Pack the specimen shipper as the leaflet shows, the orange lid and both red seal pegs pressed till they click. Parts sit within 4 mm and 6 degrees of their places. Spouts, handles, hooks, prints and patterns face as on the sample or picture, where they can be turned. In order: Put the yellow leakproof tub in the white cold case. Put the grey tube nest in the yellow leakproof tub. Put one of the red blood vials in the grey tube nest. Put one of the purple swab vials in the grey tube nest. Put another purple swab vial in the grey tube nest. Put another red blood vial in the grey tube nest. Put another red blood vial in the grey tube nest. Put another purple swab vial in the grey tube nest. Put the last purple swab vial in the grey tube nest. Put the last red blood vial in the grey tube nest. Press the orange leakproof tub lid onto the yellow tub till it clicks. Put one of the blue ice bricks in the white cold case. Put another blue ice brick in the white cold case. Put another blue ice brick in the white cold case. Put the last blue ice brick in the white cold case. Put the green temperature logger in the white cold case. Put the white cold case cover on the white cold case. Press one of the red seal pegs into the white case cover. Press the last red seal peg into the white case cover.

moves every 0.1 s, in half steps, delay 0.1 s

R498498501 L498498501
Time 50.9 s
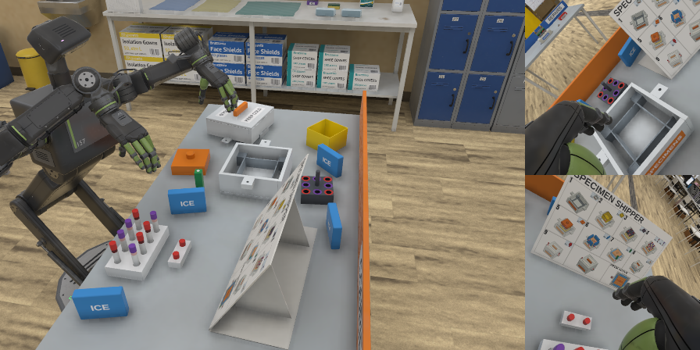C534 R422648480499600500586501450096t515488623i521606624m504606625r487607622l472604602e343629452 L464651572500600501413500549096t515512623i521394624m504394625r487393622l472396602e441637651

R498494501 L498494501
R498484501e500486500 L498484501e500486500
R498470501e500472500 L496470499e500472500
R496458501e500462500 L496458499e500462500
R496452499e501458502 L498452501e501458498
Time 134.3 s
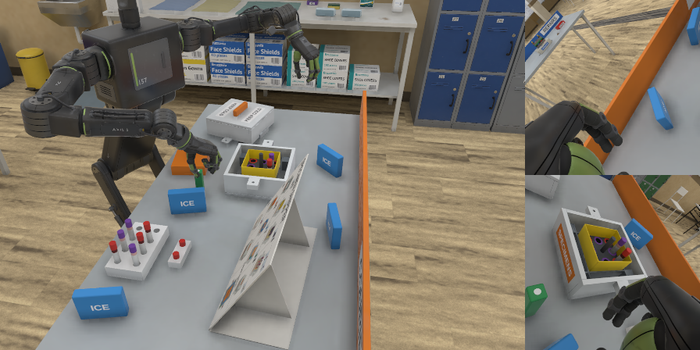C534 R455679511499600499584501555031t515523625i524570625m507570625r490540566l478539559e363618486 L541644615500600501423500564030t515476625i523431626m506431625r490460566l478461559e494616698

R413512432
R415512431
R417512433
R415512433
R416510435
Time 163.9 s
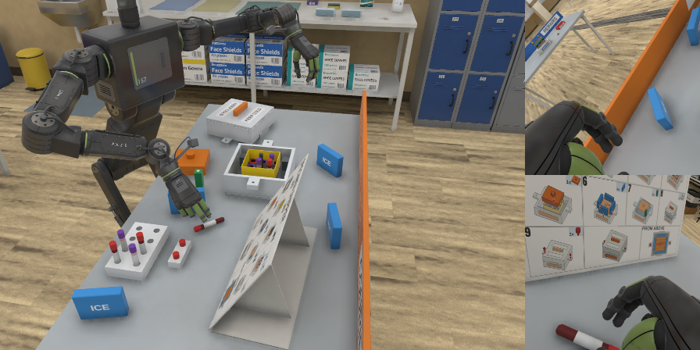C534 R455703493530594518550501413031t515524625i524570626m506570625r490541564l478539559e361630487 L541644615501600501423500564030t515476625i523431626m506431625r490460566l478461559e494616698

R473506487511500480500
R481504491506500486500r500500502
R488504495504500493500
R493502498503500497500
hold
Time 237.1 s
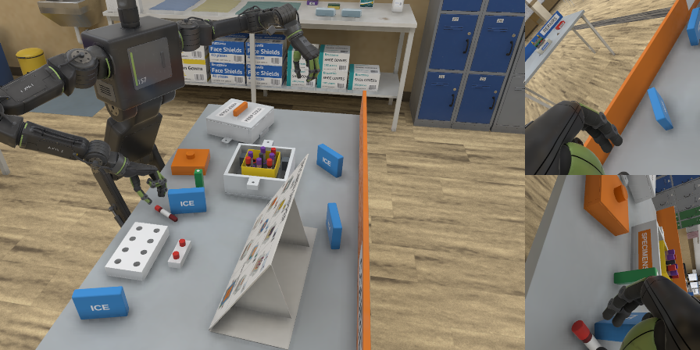C534 R416704515538587469564500577031t515524624i524570625m507570626r490540566l478539560e320623498 L541644615501600501423500564030t515476625i523431626m506431625r490460566l478461559e494616698

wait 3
R501508502
R503520503500502500500
R503532503
R501536502
R498534501
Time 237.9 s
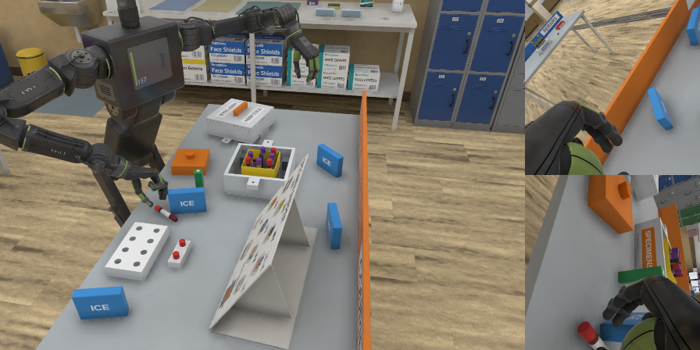C534 R416708515537587469564500577031t515524624i524570625m507570626r490540566l478539560e322626497 L541644615501600501423500564030t515476625i523431626m506431625r490460566l478461559e494616698

R498524501t500505500i500495500m500494499
R496514501
R498508501i500495500m500494500
Rt500504500i500495500m500495500
Rt500504500i500495500m500495500
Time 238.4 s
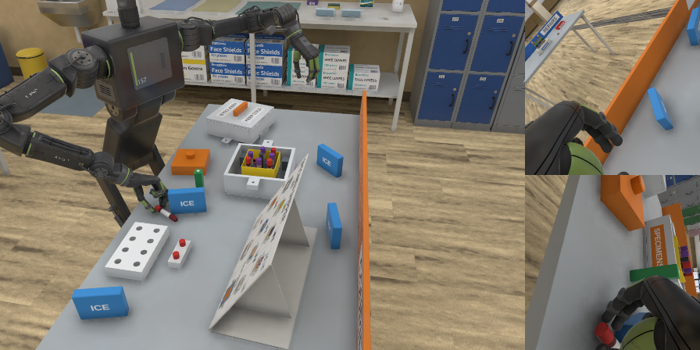C534 R416714516538587469564500577021t515528624i524565625m507564625r490540566l478539560e324628496 L541644615501600501423500564030t515476625i523431626m506431625r490460566l478461559e494616698

R498502499500502500500i500495500m500495500
Rt500504500i500494500m500495500
R496502499500500500500t500499500i500499500m500495500
R495502497t500502499i500498499m500499499
Rt501507498i500497499m499498499r500500498l501500499
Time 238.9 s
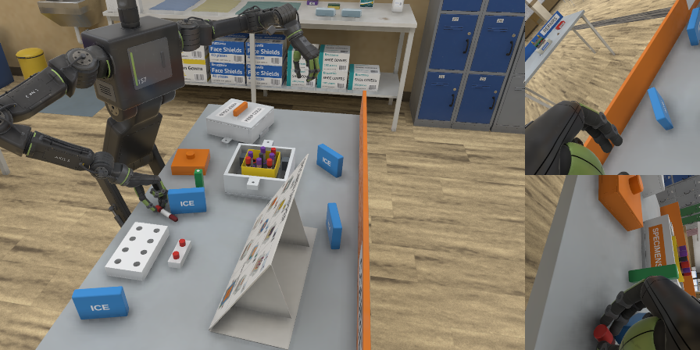C534 R417714516538587469565499576013t515531625i524560626m507558626r490540566l478539560e324629496 L541644615501600501423500564030t515476625i523431626m506431625r490460566l478461559e494616698

Rt501513497i499495499m499497498r500500497l501500497
R496500499t501512497m499496498
R496492499t501512497i499494498m500495498r500500497l501500497 L498498501
R497482497i499493498m500494498r500500497l501500497
R496466495t501509498m500495498
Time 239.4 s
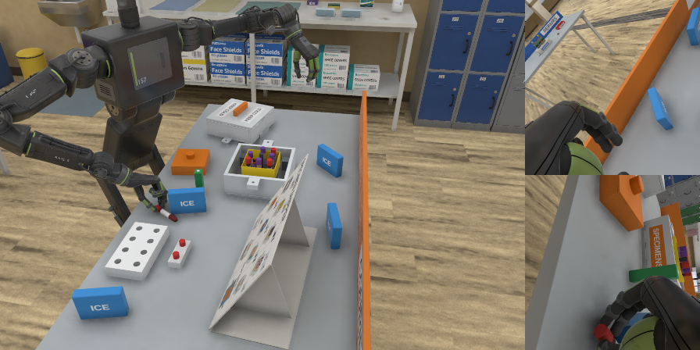C534 R416714516538587469565499576011t515533624i524560626m506558625r491540563l479539557e323628496 L541644615501600501423500564030t515476625i523431626m506431625r490460566l478461559e494616698

R494452495t501507498i499494498m500496498r499500497l500500498
R491436492503504503500r499500497l500500498
R490428488507508510500i499495498l500501498
R495434489513512517500m500497499r500501498
R497444489520516519500
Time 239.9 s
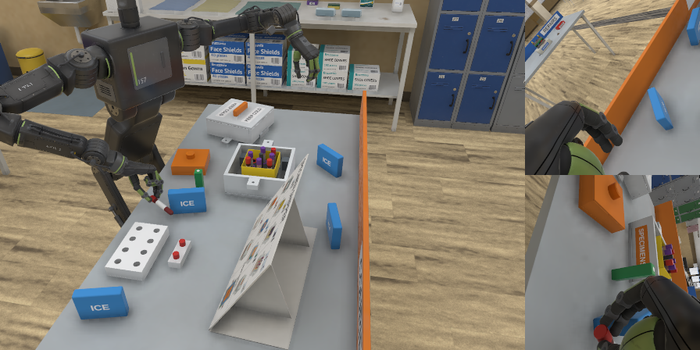C534 R415700513534589470567500574011t514532624i524559626m506557625r490540559l479539553e318622499 L541644615501600501423500564030t515476625i523431626m506431625r490460566l478461559e494616698

R500454487523518520500t502508498l500501499
R501462483523518522500
R501468483523518522500r500501499
R498472480525518520500
R498476478525518520500e517494489
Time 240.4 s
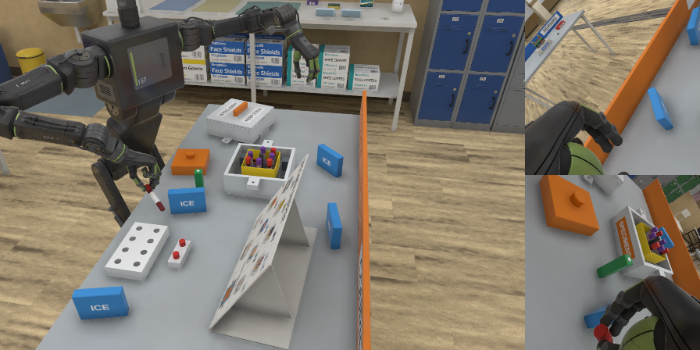C534 R414689510512598485578500563011t515533624i524560625m507557625r490541558l479541552e319620498 L541644615501600501423500564030t515476625i523431626m506431625r490460566l478461559e494616698

R499478477526518517500r499501499l500501500
R499480475526518517500
R496486474526518517500
R498486473525518515500
R498486471527518515500
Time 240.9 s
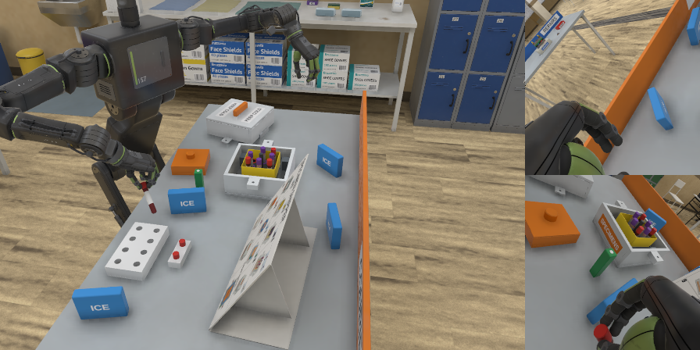C534 R413684504494599509587501549011t515533624i524560625m507557625r489542557l478542551e324620495 L541644615501600501423500564030t515476625i523431626m506431625r490460566l478461559e494615698

R496488472529518514500
R496490472529518512500
R496492472529518512500
R495494470528518510500e518500490
R495496470530518510500
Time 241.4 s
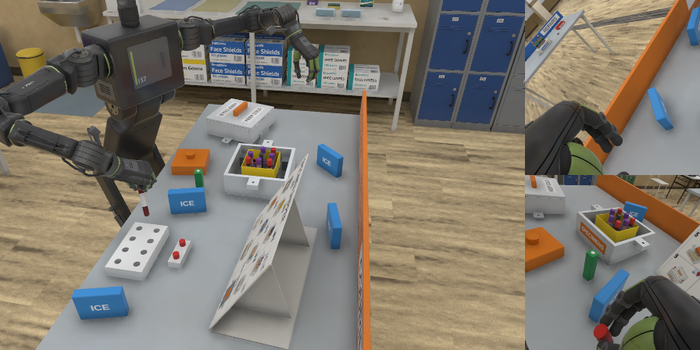C534 R412681497485592537594501534011t515533624i524560625m507557625r489542557l478542551e329621493 L541644615501600501423500564030t515476625i523431626m506431625r490460566l478461559e494615698

R495496470529518508500
R493500471531518507500
R493504469531518507500
R493506469531518505500
R493506471530518503500
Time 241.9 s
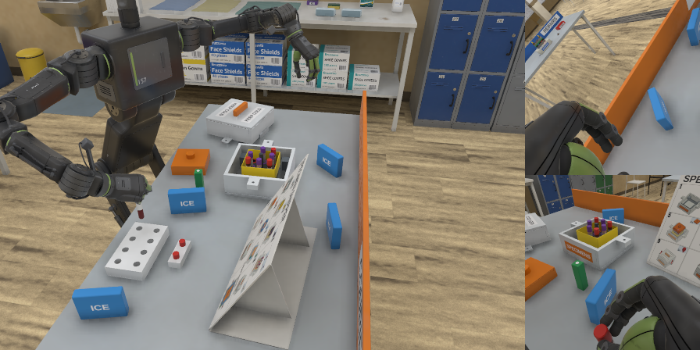C534 R411681490487576564598502517011t515533624i524560625m507557625r489542557l478542551e334623491 L541644615501600501423500564030t515476625i523431626m506431625r490460566l478461559e494616698

R493508471530518503500
R493510471528518504500
R493512477526514503500
R494510481521512500500e517532501
R496506487515508500500e511528503
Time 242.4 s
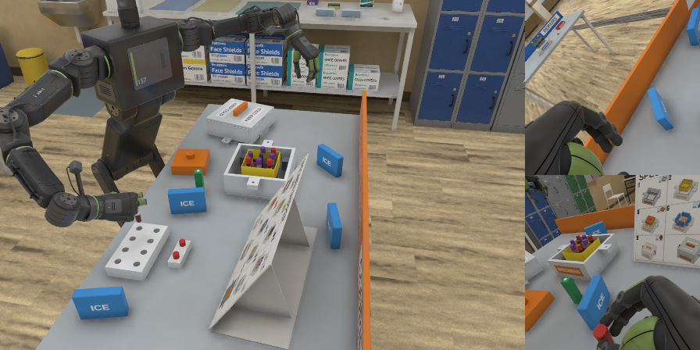C534 R410683483497556583600502502011t515533624i523560625m507557625r489542557l478542551e339629490 L541644615501600501423500564030t515476625i523431626m506431625r490460566l478461559e494616698

R496504493508504500500e509518502
hold
hold
hold
R499498502498500501500
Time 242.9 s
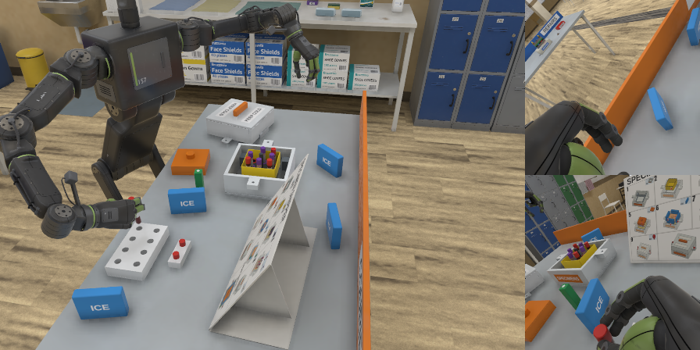C534 R410684481501549587600502498011t515533624i523560625m507557625r489542557l478542551e341633490 L541644615501600501423500564030t515476625i523431626m506431625r490460566l478461559e494616698

R499500502496500501500
R499502504494502500500e490504503
R502502506491500498500e489506505
R499502504492500500500
hold
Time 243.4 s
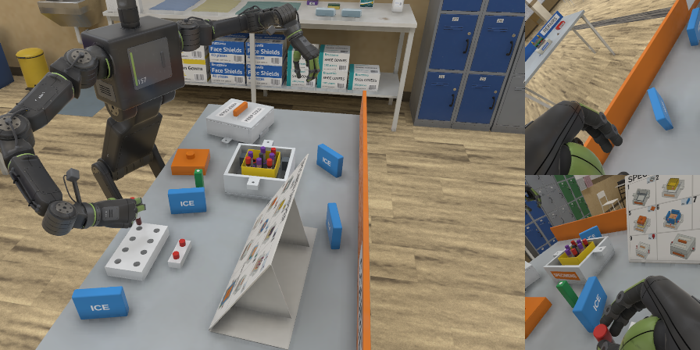C534 R410685482501554584600502498011t515533624i523560625m507557625r489542557l478542551e339633491 L541644615501600501423500564030t515476625i523431626m506431625r490460566l478461559e494616698

R499500502498500501500
hold
hold
hold
R498496501496500501500
R498496501494500502500
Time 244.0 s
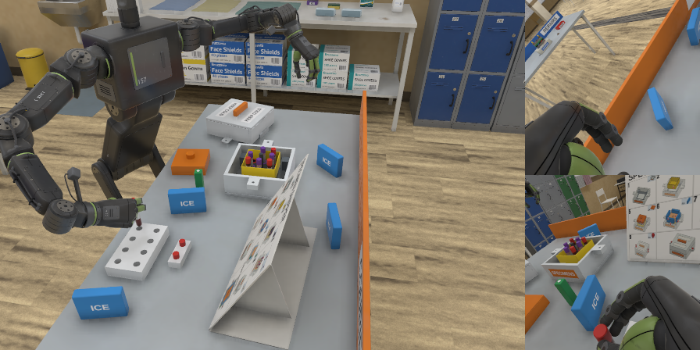C534 R410685482500555583600502498011t515533624i523560625m507557625r489542557l478542551e339633491 L541644615501600501423500564030t515476625i523431626m506431625r490460566l478461559e494616698

R501496502492500502500
R501496502494500502500
R499496502496500501500
R498498501
hold
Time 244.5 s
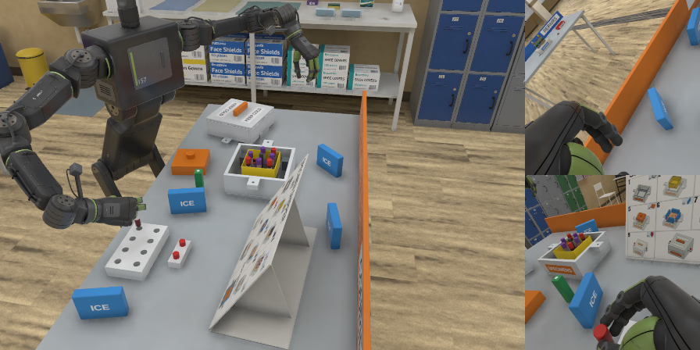C534 R410685482499559581600504498011t515533624i523560625m507557625r489542557l478542551e337632491 L541644615501600501423500564030t515476625i523431626m506431625r490460566l478461559e494616698

hold
R499506502
R499514502
R498520501
R498524501
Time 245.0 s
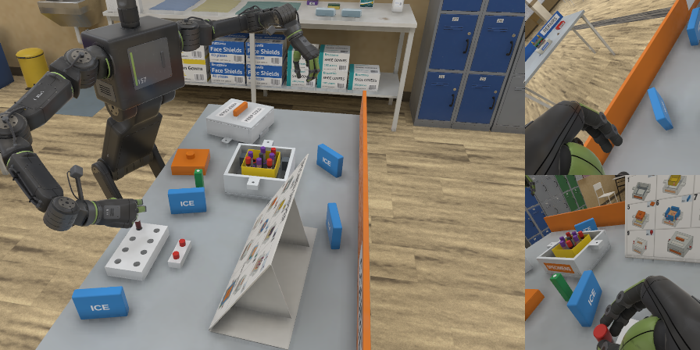C534 R410687481500559581600504498011t515533624i523560625m507557625r489542557l478542551e338632491 L541644615501600501423500564030t515476625i523431626m506431625r490460566l478461559e494616698

R499526502
R499526502
R499522502
R500516500
R500508500
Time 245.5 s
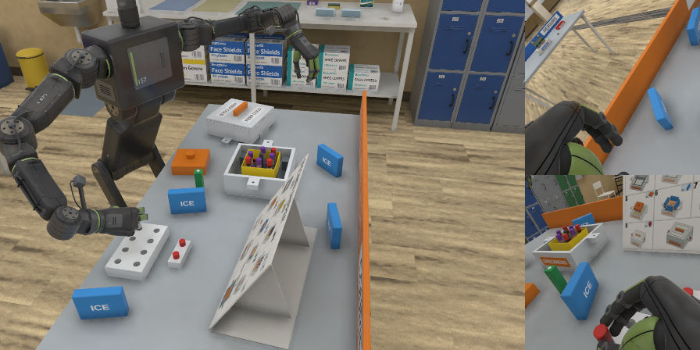C534 R410694482499559581600504498011t515533624i523560625m507557625r489542557l478542551e340636491 L541644615501600501423500564030t515476625i523431626m506431625r490460566l478461559e494616698

hold
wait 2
R499500502t501504499i500498499m500498499
Rt501500500i500500501m500499500
Rt500498500i500502500m500502500
R498496501t499496500i500504500m500505500
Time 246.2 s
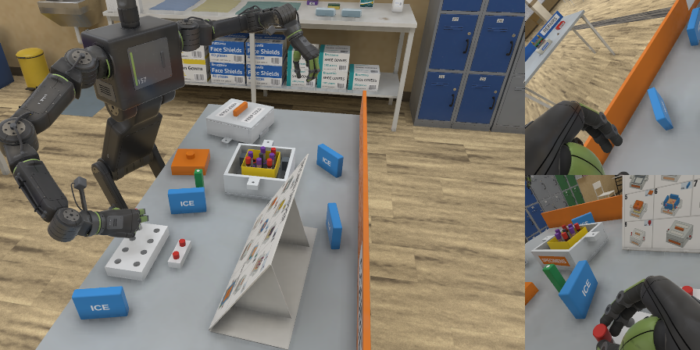C534 R410695481499559581600504498012t515532624i524560626m507557625r489542557l478542551e341636491 L541644615501600501423500564030t515476625i523431626m506431625r490460566l478461559e494616698

R498488501t499493500i500507499m500510500r500500502l500499501
R498476501t500497500i500503500m500506500r500499504
R499456502498498499500t500495500i500506500m500508500l501498504
R499442504494494500500r501497504l501497504
R499442504485486498500r501498504l501499505
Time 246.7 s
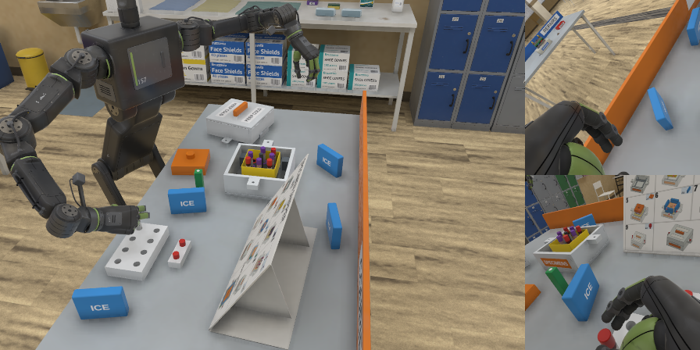C534 R410691481499560580600504498025t515526624i524566626m507566625r490541560l478541553e339634491 L541644615501600501423500564030t515476625i523431626m506431625r490460566l478461559e494616698

R500454506479480498500t500499500i500501500l500500504
R502468506474474497500r500500502
R502480506474474495500r500500502l500500502
R502490508473474493500
R498496509473474493500r500501501
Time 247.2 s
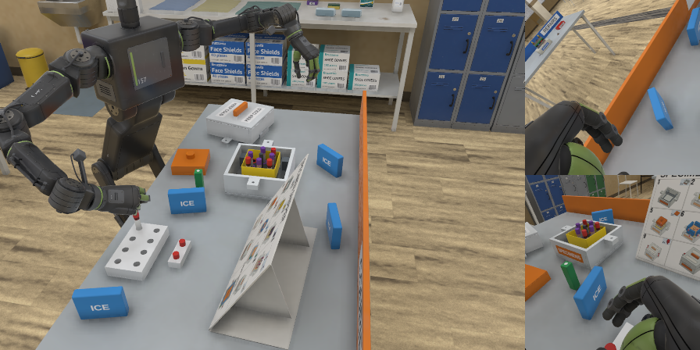C534 R410681482487574566599503516031t515524624i524570625m507570625r490539564l478539559e338629491 L541644615501600501423500564030t515476625i523431626m506431625r490460566l478461559e494616698

R498498509472472492500r500501501
R498500507474472489500
R498504507474474489500
R498506509474474489500
R498506509475474487500
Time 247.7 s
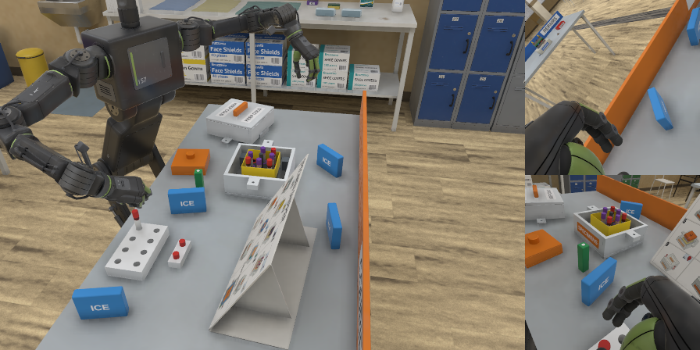C534 R410682482480589541592502540031t515524624i524570625m507570625r491540566l479539560e337627491 L541644615501600501423500564030t515476625i523431626m506431625r490460566l478461559e494616698

R496506507476474484500
R496508507476474484500
R496508507478474483500
R496508507480474483500
R495506506480474483500
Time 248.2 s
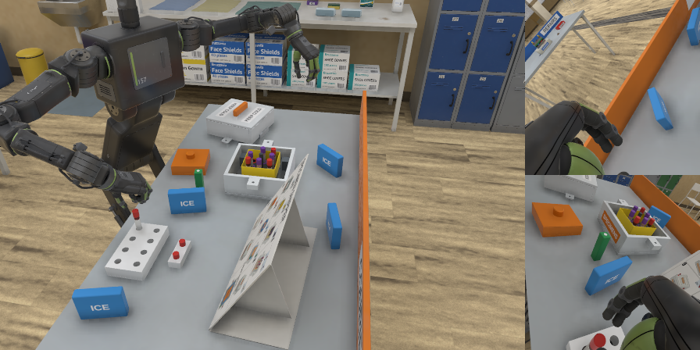C534 R410684483486598516580501561031t515524624i524570625m507570625r491540566l479539560e334626492 L541644615501600501423500564030t515476625i523431626m506431625r490460566l478461559e494616698

R495506506483478484500
R495504506488484487500
R497502503493490490500
R499500502496494495500
R499500502
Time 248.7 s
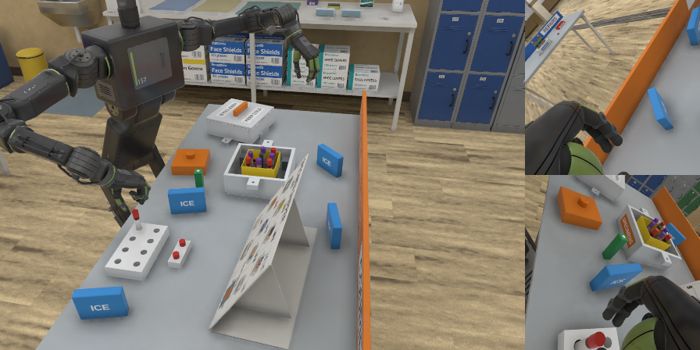C534 R410686484498600502568500574031t515524624i524570625m507570625r491540566l479539560e330626493 L541644615501600501423500564030t515476625i523431626m506431625r490460566l478461559e494616698

R498500501499498498500
R498498501
R498498501500500500500
R499498502
hold
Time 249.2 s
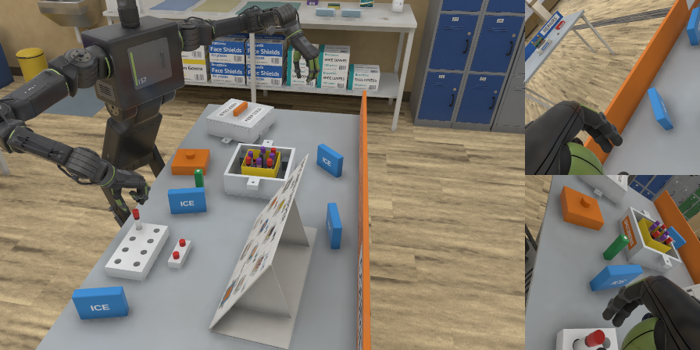C534 R410686484499600501566500575031t515524624i524570625m507570625r491540566l479539560e330626493 L541644615501600501423500564030t515476625i523431626m506431625r490460566l478461559e494616698

hold
hold
hold
R498504501
R498510501
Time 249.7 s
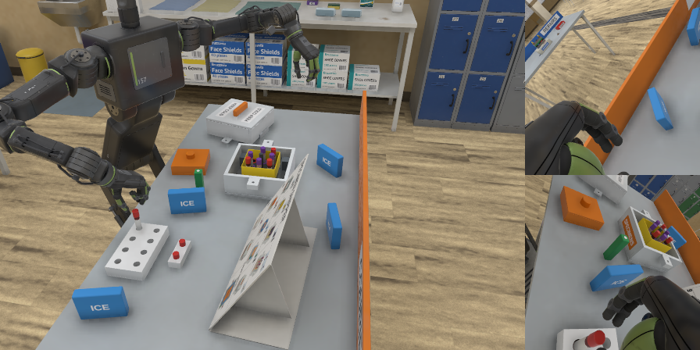C534 R410687484499600501566500575031t515524624i524570625m507570625r491540566l479539560e330626493 L541644615501600501423500564030t515476625i523431626m506431625r490460566l478461559e494616698

R498520501499500502500
R498526501
R498524501
R498516501t500505500i500495500m500495500
R498510501
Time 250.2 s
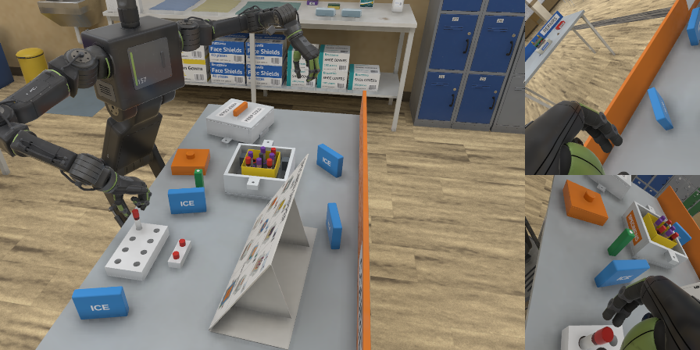C534 R409692484498600500566501575031t515524624i524570625m507570625r491540566l479539560e331627493 L541644615501600501423500564030t515476625i523431626m506431625r490460566l478461559e494616698

R498506501t500505500i500494500m500495500
Rt500505500i500494500m500495500
Rt500504500i500494500m500495500
Rt500504500i500494500m500495500
Rt500504500i500494500m500494500
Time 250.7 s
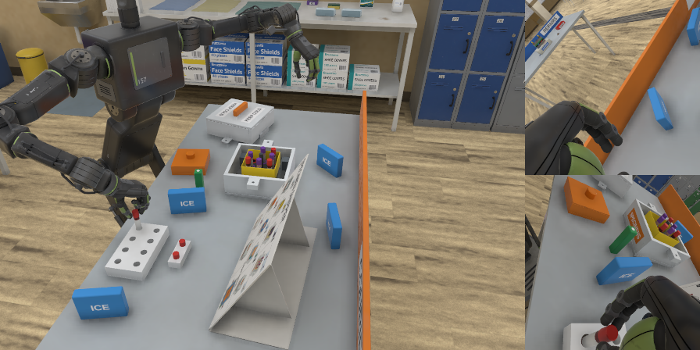C534 R409694483498600500566501575015t515531624i524561626m507562625r491540566l479539560e331628493 L541644615501600501423500564030t515476625i523431626m506431625r490460566l478461559e494616698

Rt500499500i500494500m500494500
Rt500503499i499498499m499499499
Rt501509497i499498498m499498498r500500499l500500499
Rt502515496i499497498m499498498r500500497l501500497
Ri499495498m500496498
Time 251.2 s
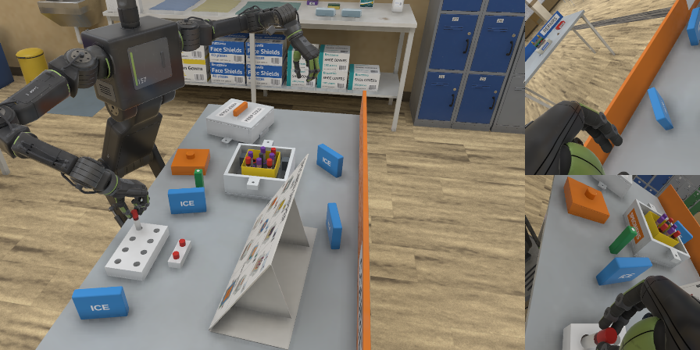C534 R409694483498600500566501575012t515531625i524557626m506559625r491540566l479539560e331628493 L541644615501600501423500564030t515476625i523431626m506431625r490460566l478461559e494616698

Rt501511497i499494498m500495498r500500497
R498492501i499493498r499500497l501500498
R498484501l500500498
R501472502r500500497l500500498
R501460502r500501497l500500498
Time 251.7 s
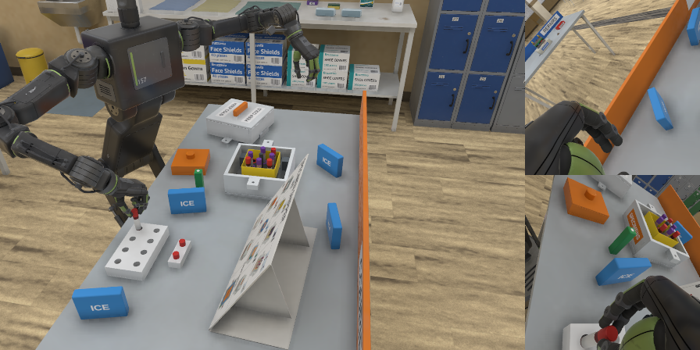C534 R409693483498600500566501575010t515534624i524558626m506559625r490540561l479539556e331628493 L541644615501600501423500564030t515476625i523431626m506431625r490460566l478461559e494616698

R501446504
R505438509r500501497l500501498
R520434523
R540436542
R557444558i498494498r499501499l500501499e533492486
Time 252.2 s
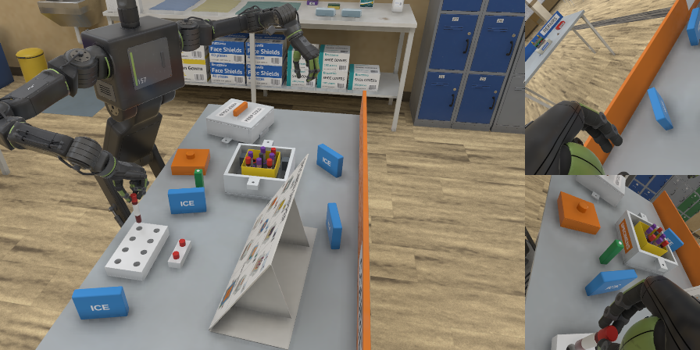C534 R412679485498600500566501575010t515534624i524557626m506559625r490541557l479540553e331625493 L541644615501600501423500564030t515476625i523431626m506431625r490460566l478461559e494616698

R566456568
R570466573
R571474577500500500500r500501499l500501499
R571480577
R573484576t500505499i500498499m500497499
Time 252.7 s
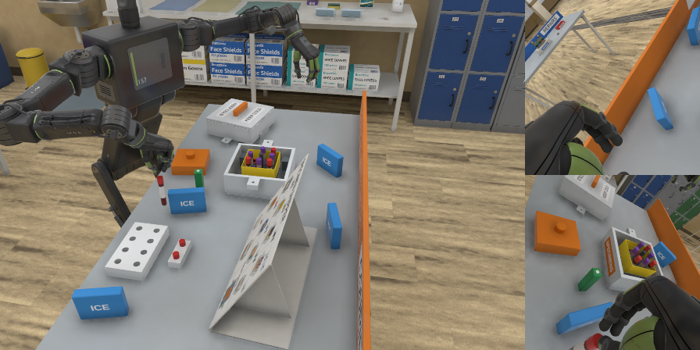C534 R429668503498600500566502575000t516540622i523553624m506556624r490542556l478541552e343625489 L541644615501600501423500564030t515476625i523431626m506431625r490460566l478461559e494616698

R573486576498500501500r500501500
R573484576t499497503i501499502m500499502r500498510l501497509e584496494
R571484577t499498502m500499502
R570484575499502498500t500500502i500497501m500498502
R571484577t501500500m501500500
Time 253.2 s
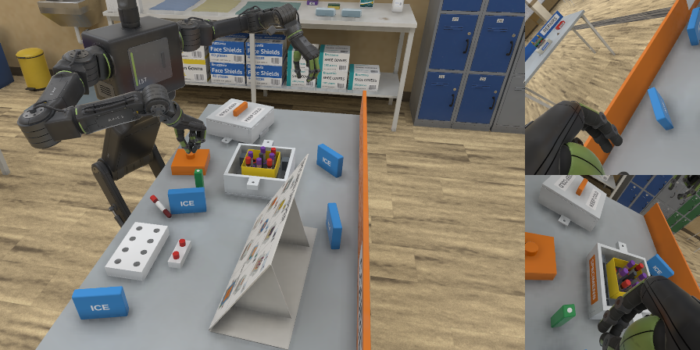C534 R450664523497600499566503575000t515540624i524553626m506553625r490540563l479539558e365625487 L541644615501600501423500564030t515476625i523431626m506431625r490460566l478461559e494616698

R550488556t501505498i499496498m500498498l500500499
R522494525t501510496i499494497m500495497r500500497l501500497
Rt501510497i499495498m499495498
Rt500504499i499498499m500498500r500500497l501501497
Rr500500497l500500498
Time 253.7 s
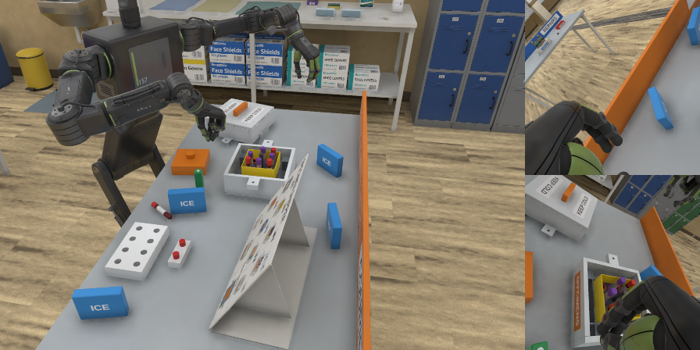C534 R461662535497600498567503574000t515543623i524550625m506551624r490541563l479539557e379625488 L541644615501600501423500564030t515476625i523431626m506431625r490460566l478461559e494616698

Rt500503499i499498499l500501498
Rr500501498
R496498499t500502500i500499500m500500499
R489496497499500498500t500495501i501506501m500507501r500500502l500500502
R477500494496500495500t500486501i500515501m500515501r500498503l500500503
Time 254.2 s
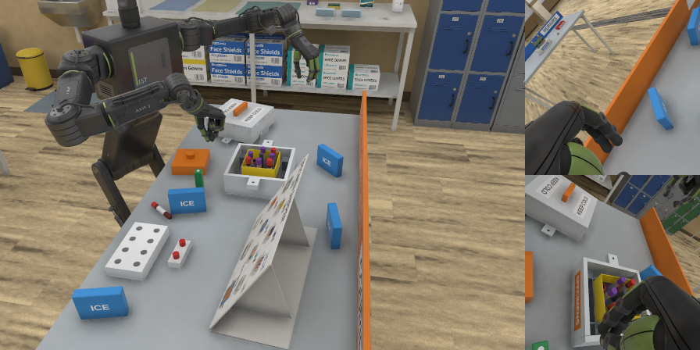C534 R461662534498600499567503574000t515542624i524551625m507551625r490541560l479540555e379625488 L541644615501600501423500564030t515476625i523431626m506431625r490460566l478461559e494616698

R464512492493502492500t500482500i501518501m500517501r500498504
R450528486490502488500i500513499m500512500r500499503l500500502
R437542483490502486500
R428554482487502485500i499502499r500501501
R423560481485502484500r500501501l500499501
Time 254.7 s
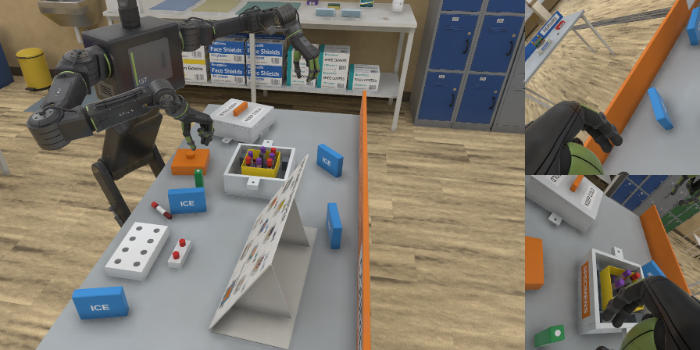C534 R451668531506600492568502573029t515524624i524569625m507569626r490539565l478540558e365627487 L541644615501600501423500564030t515476625i523431626m506431625r490460566l478461559e494616698

R423562479485502484500
R423566479487502483500
R423568479487502483500l501500501
R423568479485502484500
R425566481485502484500
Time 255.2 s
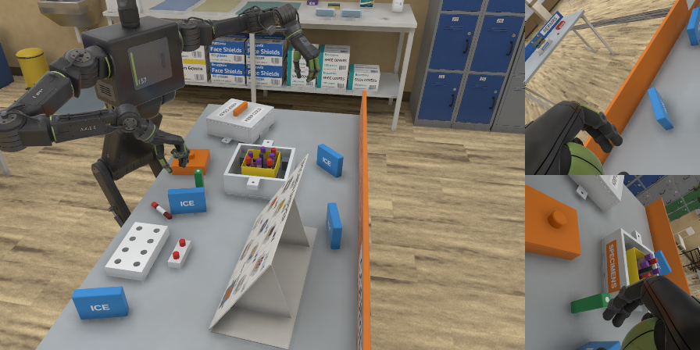C534 R431685526521596479570501572031t515523624i523570625m507570626r490540566l478539559e336629491 L541644615501600501423500564030t515476625i523431626m506431625r490460566l478461559e494616698

R430562481487502483500
R439556485488502487500
R452546487491500490500
R466536491493500492500
R477524494
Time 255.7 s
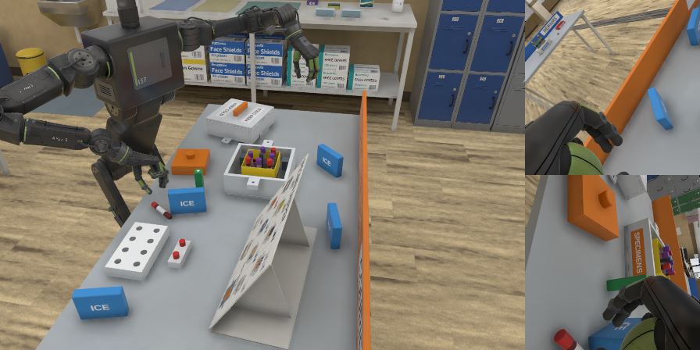C534 R415700521533589468571500571031t515523624i523570625m507570626r490540566l479539560e318624499 L541644615501600501423500564030t515476625i523431626m506431625r490460566l478461559e494616698

R487514500498500499500
R496504499
hold
hold
hold
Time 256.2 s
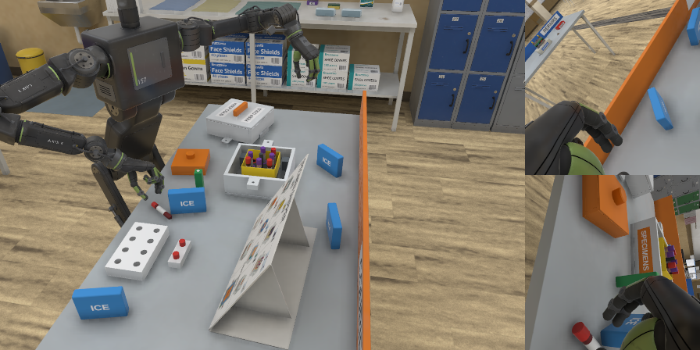C534 R412704520534587466571500571031t515523624i523570625m507570626r490540566l479539560e317624500 L541644615501600501423500564030t515476625i523431626m506431625r490460566l478461559e494616698

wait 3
R499500498
hold
R498498501
hold
R498500501
R500508500500502500500
R500518500
